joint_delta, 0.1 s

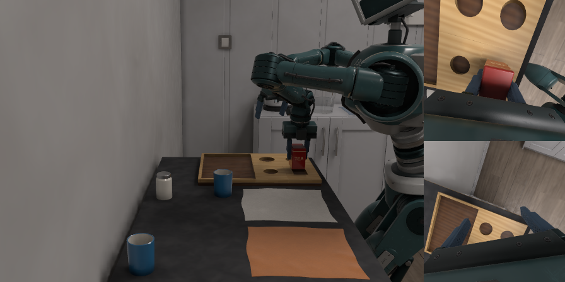R joints 100 59 -99 120 -104 90 -78, 440 -273 180, 23 -19 -95, -65 -76 -1, 110. L joints 97 4 -112 112 -97 60 -141, 305 -71 80, 5 -15 -99, -95 -31 0, 45. Torso joints 393. Base. Camera 120 1511 543, 29 -92 -25, -95 -30 0

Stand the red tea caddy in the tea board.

L496487500492501500488491 B500500500
